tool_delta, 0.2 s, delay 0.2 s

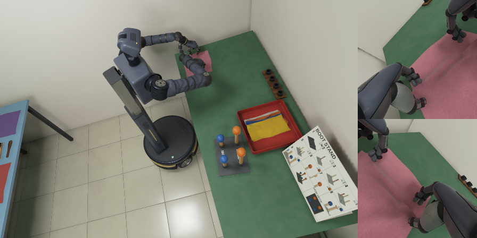R -142 1457 1349, 1 100 0, 93 0 38, 34, tips 15 22 125, 24 71 126, 6 71 125, -10 40 62, -22 40 57. L -174 1457 1528, 1 100 0, -100 1 3, 33, tips 15 -22 124, 24 -70 126, 6 -71 125, -10 -40 65, -21 -39 59. Base. Camera 1489, -18 84 51, 98 21 0

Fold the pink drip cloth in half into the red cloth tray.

R500500497500500500502t500500500i500502500m500501500r500500503l501499503 L500500496500500500502t500501500i500498500m500499500r500500501l500500501 B500500500
